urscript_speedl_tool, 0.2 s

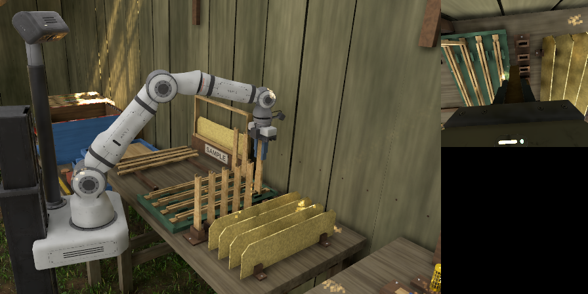R 169 516 1329, 0 100 0, 59 0 -81, 26. Base. Camera 748, 1 34 94, 100 -3 0

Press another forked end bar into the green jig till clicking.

speedl(in_tool([0.134, -0.188, 0.003, 0.00, 0.00, 0.00]), a=5)
rq_move(255)
set_base([0.000, 0.000, 0.00])
